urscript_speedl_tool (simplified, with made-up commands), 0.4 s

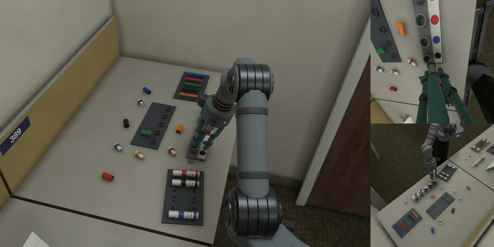R 84 879 891, -27 96 9, 90 22 37, 31. Base. Camera 1705, 2 66 75, 100 -3 0

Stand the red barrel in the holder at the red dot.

speedl(in_tool([-0.167, -0.055, 0.014, 0.91, 0.04, 0.69]), a=5)
rq_move(193)
set_base([0.000, 0.000, 0.000])
